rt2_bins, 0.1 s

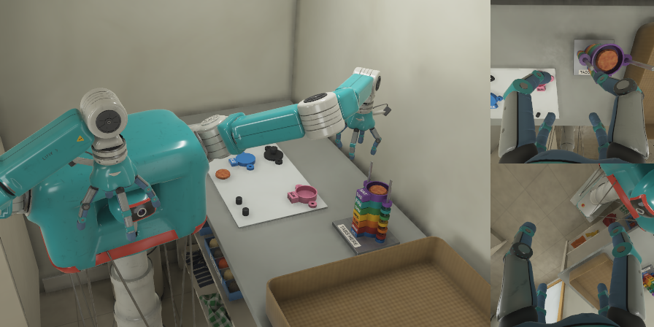R 346 -78 1313, 0 0 -100, 0 100 0, 126, tips 0 -73 123, 72 0 123, 0 72 123, -72 0 123. L 136 682 1138, 0 0 -100, 80 60 0, 85, tips 0 49 123, 49 0 123, 0 -49 123, -49 0 123. Base. Camera 1149 -239 1925, -74 40 -54, 47 88 0

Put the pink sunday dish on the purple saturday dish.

0 128 128 128 128 128 128 0 128 128 128 128 128 128 128 128 128 128 128 128 111 123 122 128 128 128 81 128 128 128 128 128 128 128 128 128 128 128 128 128 128 128
